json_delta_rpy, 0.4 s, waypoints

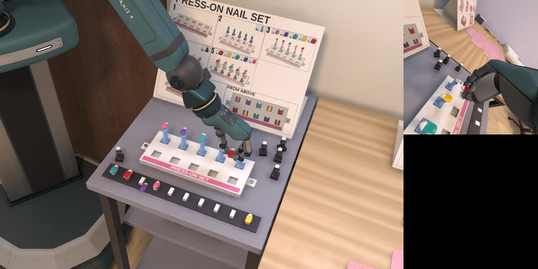R 565 395 76, -2 3 -100, 83 56 0, 12, tips 15 32 125, 24 58 126, 6 60 126. Base. Camera 1100 -26 828, -59 37 -72, 51 86 2

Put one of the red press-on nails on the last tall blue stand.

{"arm": {"position": {"x": -3.5, "y": 32.0, "z": 0.7}, "rotation": {"roll": 0.4, "pitch": 0.6, "yaw": 1.5}, "grip": 0.00, "thumb": {"thumb_x": 0.3, "thumb_y": 5.0, "thumb_z": -1.1}, "index": {"index_x": -0.6, "index_y": -3.0, "index_z": -0.9}, "middle": {"middle_x": -0.1, "middle_y": -2.4, "middle_z": -0.1}}, "base": {"forward": 0.3, "left": 0.0, "turn_left": 0.0}}
